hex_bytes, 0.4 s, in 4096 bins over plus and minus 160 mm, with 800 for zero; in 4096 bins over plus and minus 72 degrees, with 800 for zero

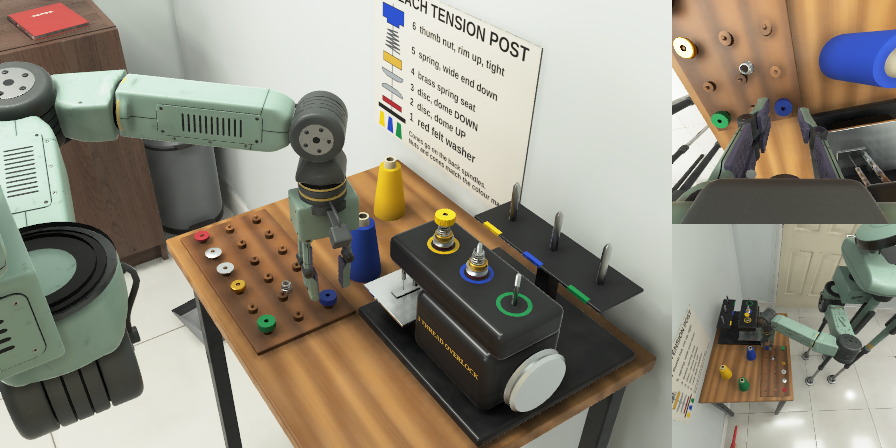R -35 661 765, 0 100 0, 95 0 30, 36. Base. Camera 715, -2 59 80, 100 3 0

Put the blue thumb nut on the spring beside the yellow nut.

7F97FC82680180D7BDB26800800800
